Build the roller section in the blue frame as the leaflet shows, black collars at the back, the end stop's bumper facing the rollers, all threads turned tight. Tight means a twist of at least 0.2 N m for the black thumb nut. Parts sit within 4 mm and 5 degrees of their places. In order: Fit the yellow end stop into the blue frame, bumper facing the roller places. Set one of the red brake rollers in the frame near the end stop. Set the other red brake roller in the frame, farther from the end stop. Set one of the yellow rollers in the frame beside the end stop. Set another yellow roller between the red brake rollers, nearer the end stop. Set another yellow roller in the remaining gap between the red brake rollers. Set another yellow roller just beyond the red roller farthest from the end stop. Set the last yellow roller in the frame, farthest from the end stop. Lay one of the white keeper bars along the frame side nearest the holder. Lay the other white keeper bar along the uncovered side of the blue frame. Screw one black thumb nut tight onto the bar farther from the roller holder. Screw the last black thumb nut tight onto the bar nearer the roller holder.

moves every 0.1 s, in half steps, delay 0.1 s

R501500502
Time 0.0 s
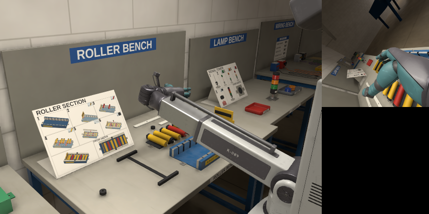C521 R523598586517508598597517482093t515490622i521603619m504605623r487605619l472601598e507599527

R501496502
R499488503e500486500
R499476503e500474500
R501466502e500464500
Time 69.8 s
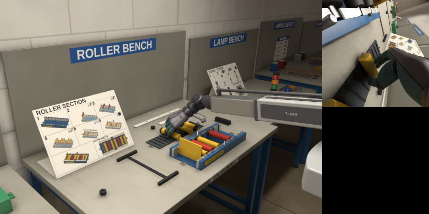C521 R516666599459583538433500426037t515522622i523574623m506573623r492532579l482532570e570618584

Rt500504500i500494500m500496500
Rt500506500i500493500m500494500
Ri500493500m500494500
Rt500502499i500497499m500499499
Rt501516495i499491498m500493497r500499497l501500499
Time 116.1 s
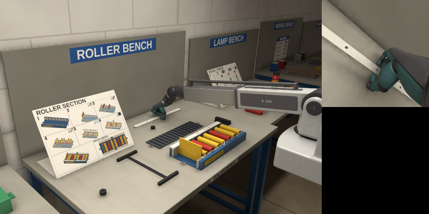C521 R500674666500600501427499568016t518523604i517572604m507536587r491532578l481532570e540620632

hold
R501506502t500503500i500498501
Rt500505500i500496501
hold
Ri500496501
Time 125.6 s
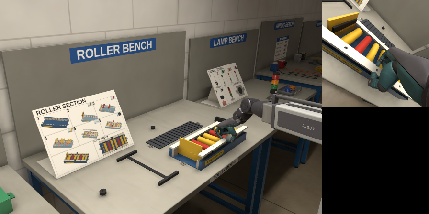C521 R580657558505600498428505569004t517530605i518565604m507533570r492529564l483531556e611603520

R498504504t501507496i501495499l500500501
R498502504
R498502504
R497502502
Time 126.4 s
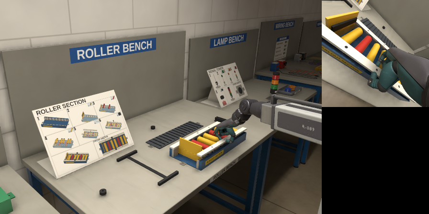C521 R579658558505600498428505569004t518530604i518566606m507533570r492529564l483531556e611604521

R498508501
hold
hold
hold
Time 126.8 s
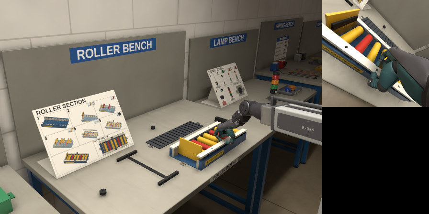C521 R579660558505600498428505569004t518530604i518566606m507533570r492529564l483531556e611605521

R498502501503498501500
R500502500504498502500
R501502502505498504500
R501504502504496502500
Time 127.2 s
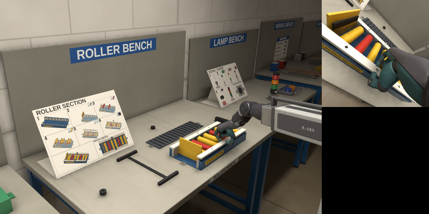C521 R579660558505600500427504568004t518530604i518566606m507533570r492529564l483531556e611605520

R500504500503498501500
R500504500
R500504500500504500500
R500502500500508500500
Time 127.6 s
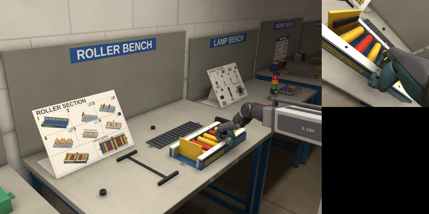C521 R579661558503600502426501568004t518530604i518566606m507533570r492529564l483531556e612607519

R497502502
R496502505
R496502505500496500500
R498502504500492500500
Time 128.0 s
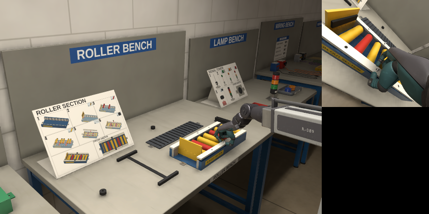C521 R579661558504600502429501570004t518530604i518565606m507533570r492529564l483531556e611607518

R499502503500496500500t500506498i500494497
R501504502
R500506500500502500500
R498506501
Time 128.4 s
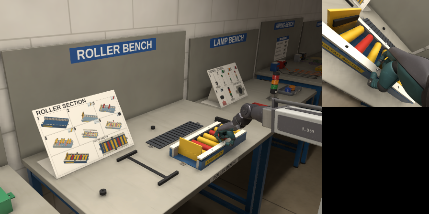C521 R579662558503600502427501568004t518529604i518565605m507533570r492529564l483531556e612607519

hold
R501502502
hold
hold
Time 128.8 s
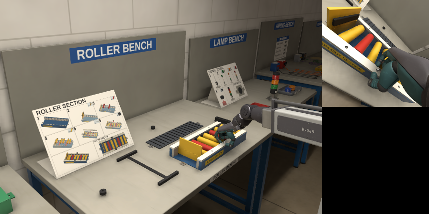C521 R579662558503600503427501569004t518529604i518565605m507533570r492529564l483531556e612608519

Rt501505498i501496498
Rt500502499i500499499r500500499
Rt500499500i500501500r500500499l499500500
Rr499500500l500500499
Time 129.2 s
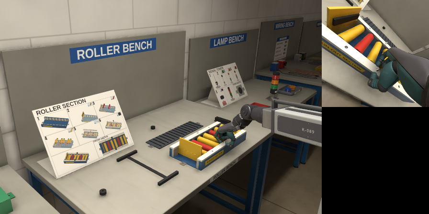C521 R579662558503600502427501569005t518530604i518566605m507533570r492529564l483531556e612608519

Rt500498500r499500500l501500500
Ri500501500r500500501l501500500
Rt500496501i500503500r501500500
Rt499495500i499506500m500500505r500500503l500500502
Rt499497500i499504500m500501510r500501506l500500508
Rm500502511l500499508
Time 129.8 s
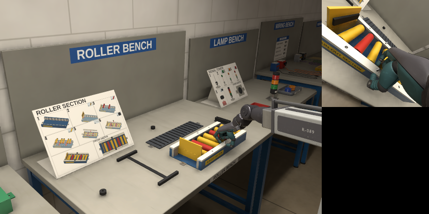C521 R579663558503600503427501569011t518525605i518569605m507533571r492528565l483531556e612608519

R498500501m499503510l500500506
R498492501m499503507r499502505l500500505
R499482503m500501503r499502505l500500505
R499468503m500501503
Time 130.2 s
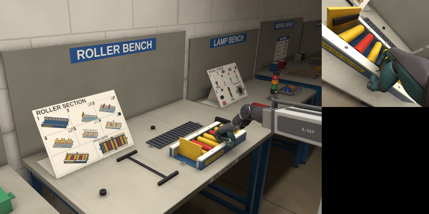C521 R579662558503600503427501569014t517524604i517572605m506535583r492530572l482531564e612608519

R500458500r500501503l500501502
R500464500m500501502r500500502l500501502
R500478500
R499488503l500501502
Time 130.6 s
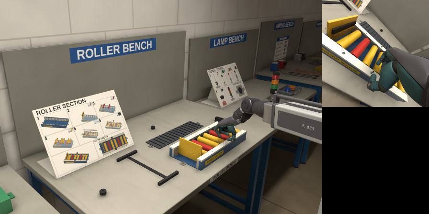C521 R579654558503600503427501569015t517524604i517572605m506536586r492531577l482531568e612601518

Rl500501502
hold
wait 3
Rt501498503i500503505m499502504
Rt502489511i499513512m499510519
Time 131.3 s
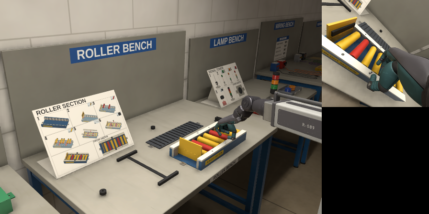C521 R579652558503600503427501569015t517524604i517572605m506536586r491531578l482532570e612600519

Rt501479516i503524514m498536533
Rt496471514i503527509m501557532
Rt498477507i505515502m503551520
Rt498486502i502504500m500534505
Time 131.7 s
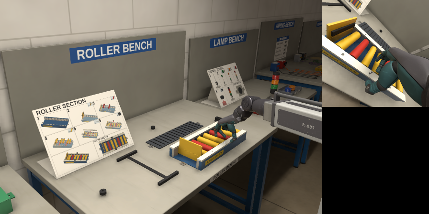C521 R579652558503600503427501569049t518509618i519593619m506553611r491531578l482532570e612600519

Rt500494500i503502500m500519499
Ri502502500
R498500501t499501499i502500500m500499499
R492492498t500505500i501496501m500491500
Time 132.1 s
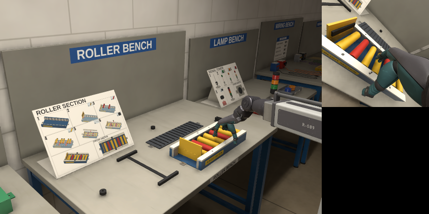C521 R579652558503600503427501569093t515490622i523603619m506603623r491531578l482532570e612600519

R482480491500498500500t500509500i500493502m500488500
R464468479500494500500t500510500i500491502m500489500
R443460466498488501500t500511500m500489500
R421464454498482501500t500511500i500493502m500489500
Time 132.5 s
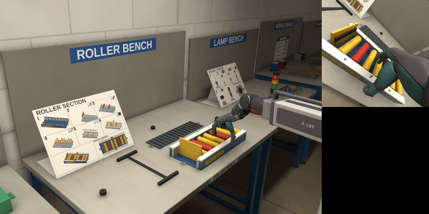C521 R575648556503600503426501567081t515498622i524596621m506592623r491531578l482532570e609597517

R405474445498478501500t500511500i500493501m500489500
R398486438498476501500t500509500i500490501m500489500
R398494438498476501500t499507500i500489501m500495500
R395498438498476501500t499506500i500489500m500496500
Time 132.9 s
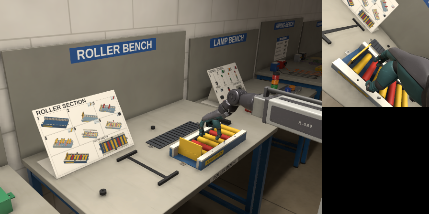C521 R555642544503600502416501555056t516511622i524587623m506578623r491531578l482532570e595592511

R394500436499474503500t500506500i500495500
R395502438499474503500t500506500i500499500
R395502438498474501500t500500499i500498500
R395500438497474502500t500500499i500496500
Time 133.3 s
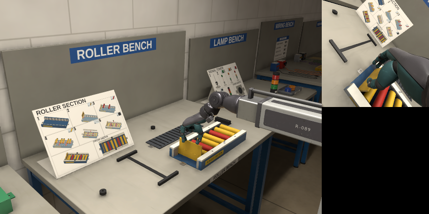C521 R533642530502600503407501538043t515518622i524578623m506574623r491531578l482532570e577591504

R395500438497474502500t500501500
R397502439498474501500
R398502441499474503500t500501500i500498500m500499500
R397500439498474504500t500508499i499495500m500495499r500499497l501500499
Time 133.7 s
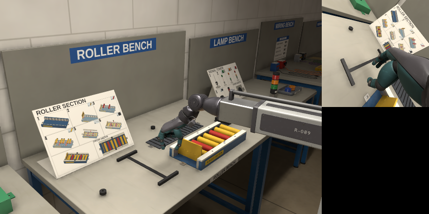C521 R509642515502600502402502519040t515519622i524574623m506574623r491531578l482532570e557591498

R397500439497474502500t500501500i499500500m501500500r500500499l500500501
R397500439498474501500i500501500m500501500
R397500439498476501500r500500501
R398504438498476501500
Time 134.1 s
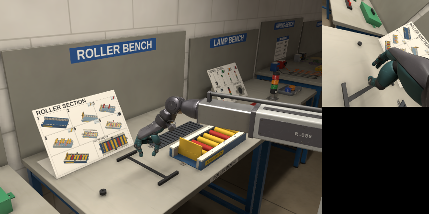C521 R486642501501600502400501499035t515522622i523573623m507573623r491531578l482532570e536592493

R397508439498474501500
R398520441497474502500
R404532444497476502500
R419540451499482503500
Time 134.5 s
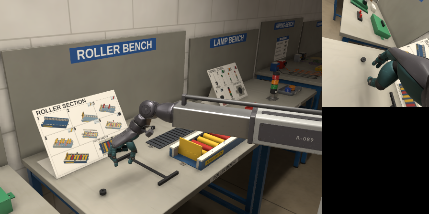C521 R464644487501600501402501480038t515521622i524574623m506574623r491531579l481532571e513594487

R435546461499488503500
R458538477
R476524490
R492512496
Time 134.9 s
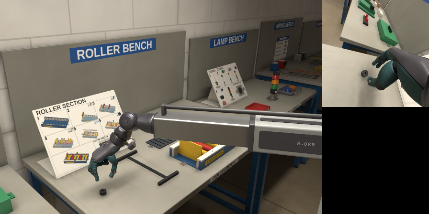C521 R450652478500600501404501470038t515521622i524574623m506574623r491531579l481532571e498601482

hold
R501498502500498500500
hold
hold
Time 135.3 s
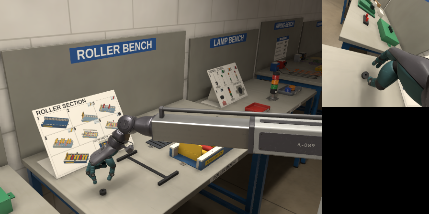C521 R448655477500600501405500470038t515521622i524574623m506574623r491531579l481532571e497603481

R501508502
R501520502
R501534502500502500500
R501546502
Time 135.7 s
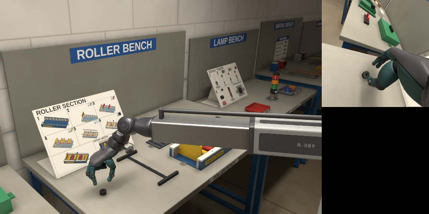C521 R448657477500600501405500470038t515521622i524574623m506574623r491531579l481532571e497605481

R501548502
R501540502
R501530502
R501520502
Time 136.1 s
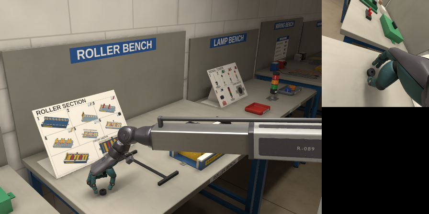C521 R448667477500600501404501470038t515521622i524574623m506574623r491531579l481532571e497613481

R501510502
hold
hold
Rt500504500i500495500m500497500
Rt500507500i500494500m500493500
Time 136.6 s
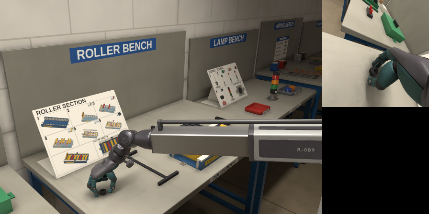C521 R448669477500600501404501470037t515521622i524574623m506574623r491531579l481532571e497616481

R500502500498500501500t500510500i500494500
Rt500505500i500494500m500495500
R499502503t500504500m500495500
Rm500499500
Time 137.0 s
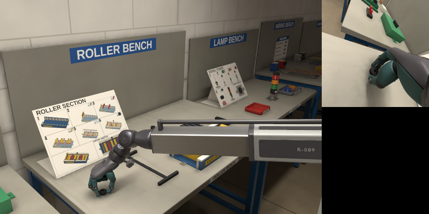C521 R448669477500600500404500470025t515527622i524567623m506567623r491531579l481532571e497616481

Rt501515495i499492498m500493497r500500497l501500498
Rt503528488i498485496m499487494r500499496l502499497
R501496502t504533485i498482495m499484493r500499496l502499496
R501482502t504530487i498484495r500499496l502499496
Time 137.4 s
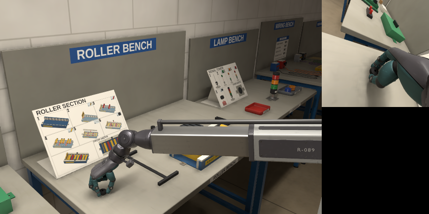C521 R448669477500600500404500470018t515530621i524563623m506564622r492531577l482531569e497616481

R506460506t503521492i498488497m500488496r500499496l502500496
R514438510t502517494i497491498m500491497r500499496l502500496
R531422520t502514495i498493498m500494498r500499496l501499496
R551416533t502510497i499495499m500495498r500499496l501499496
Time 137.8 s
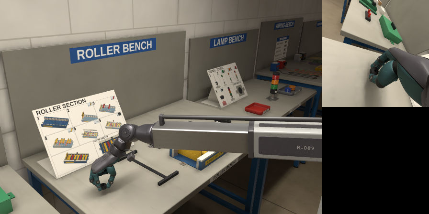C521 R448663478500600500404500470017t515530621i524562623m506564622r492530573l483531565e499609482

R571422544t501508498i499496499m500497499r500499496
R583436552t501507498i499497499r500499496l500500498
R592454558r500499496
R597472562r500500496l500501499
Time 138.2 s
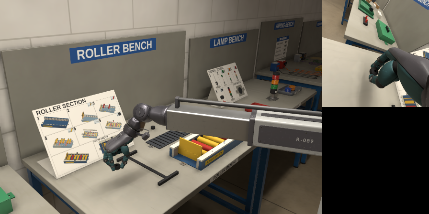C521 R463645487499600500404500471019t515529622i523562623m506564623r492529569l484530560e513594489

R601484564t502509497l500501499
R601496564t502511497i499495499m500495498r500500497
R601500564t502512497r500500497l500501499
R602502566t502513496i499494499m500494498
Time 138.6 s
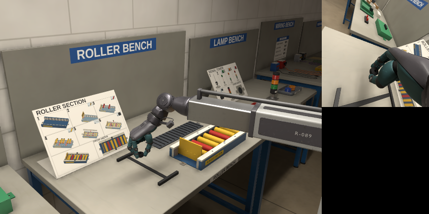C521 R485640500499600500404499471019t515529622i523562623m506564623r492528566l483530558e533591500

R604502565t501514496
R604502565t501513496r500501498
R602502566t501512496
R602502566
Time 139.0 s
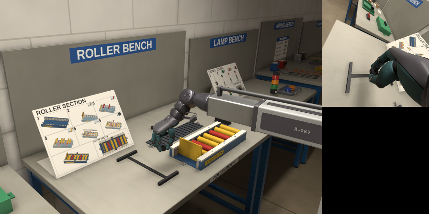C521 R508641514499600500404499471019t515529622i523562623m506564623r492529564l483531556e554591510

R602502566t502511497i500495499m500495498
R601502564t502510497
R602502566
R602502566t501510497i499496499
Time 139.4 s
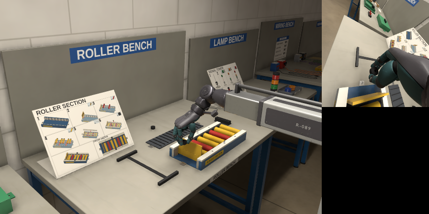C521 R530641528499600500404499471019t515529622i524562623m507564623r492529564l483531556e574591521

R602502566
R601502564m499496498
R602502566
R601504564
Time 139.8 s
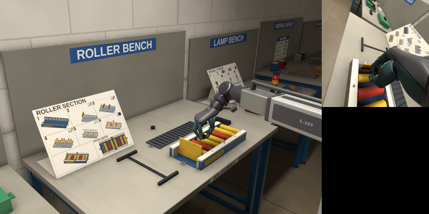C521 R553641541499600500404499470019t515529622i524562623m506564622r492529564l483531556e593591532

R593508560t501511497i499495499m500495499
R581510552t502513496i499494498m500494498
R562522542
R542538530t502514496i499492498m500492497
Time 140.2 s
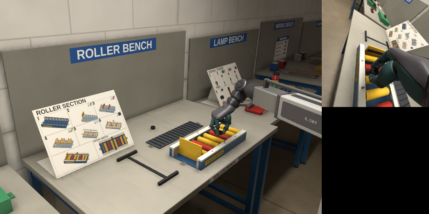C521 R574642554499600500404499470019t515529622i524562623m506564623r492529564l483531556e610592543

R524544518t502515495
R510538508
R501524502
R498510501
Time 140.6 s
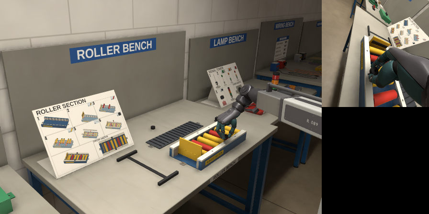C521 R580649558500600500404500470018t515530622i524562623m506564622r492529564l483531556e615599546

Rt501514496
hold
Rm500493498
R498502501t501513496
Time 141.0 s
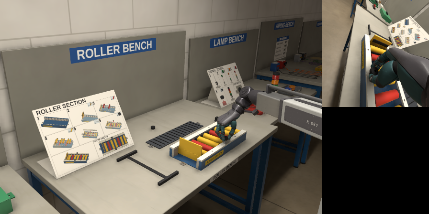C521 R580651558500600500404500470018t515530622i524562623m506564622r492529564l483531556e614600546

R497504502502500499500i499494499m500494498
R497508502t502512497
R498508501t502511497
R501506502t501509497i499495499m499495498
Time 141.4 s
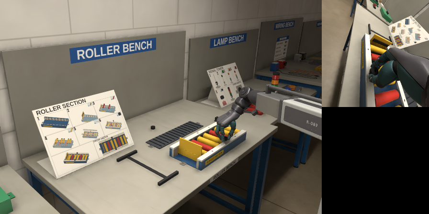C521 R580652558500600501404501470018t515529622i524562623m507564623r492529564l483531556e614600546

R501504502t501508498i499497499m499497499l501500501
Rt501506498i499498499r499500501l501500503
Rt501505499r499500503l501500505
R498500501t501508498i499495499m500496498
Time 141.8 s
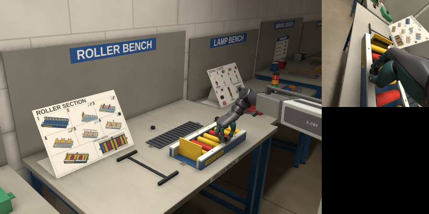C521 R580653558500600501405501470019t515529622i524562623m506564623r492529564l483531556e614601546

Rt501512497i499493499m500494498r500500499l501500502
Rt502515496i499492499m500493498r500500497l501500499
Rm500493498
Rt501512497i499494499m500494498r500500496l500500498
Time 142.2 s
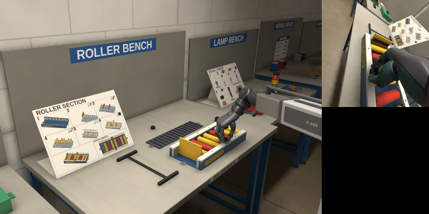C521 R580653558500600501404501470018t515529622i524562623m506564623r492529567l483531559e614601546

Rt501509497i499496499m500496498
Rt501507498i499497500m500497499r500500498l501500501
R498500501t500505498i500498499m500498499r499500501l501500503
Ri500498500r499501503l501500505
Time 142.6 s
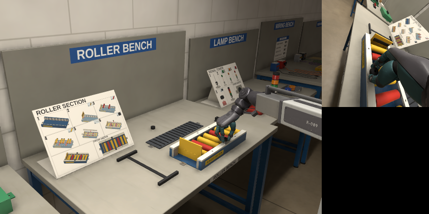C521 R580653558500600501404501470019t515529622i524562623m506564623r492529564l483531557e614601546

R498504501t500505499i500499500r499501504l501500505
R500508500t501506499i499498500r500501503l501501505
R500508500500512500500t501507498
R498506501500528500500t501507498l501500502
